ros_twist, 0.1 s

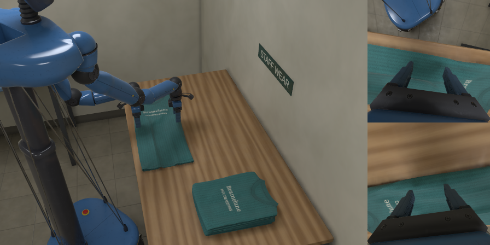R 637 -201 75, 0 -1 -100, -64 -77 1, 75. L 460 -49 76, 0 0 -100, 64 77 0, 76. Base. Camera -668 -1374 1389, 60 51 -61, 63 -77 -3

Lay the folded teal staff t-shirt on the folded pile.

right_twist: {linear: {x: 0.000, y: 0.008, z: 0.001}, angular: {x: 0.00, y: 0.00, z: 0.04}}
right_gripper: {position: 0.075}
left_twist: {linear: {x: -0.002, y: -0.010, z: 0.000}, angular: {x: 0.00, y: 0.00, z: 0.04}}
left_gripper: {position: 0.076}
cmd_vel: {linear: {x: 0.000, y: 0.000}, angular: {z: 0.00}}
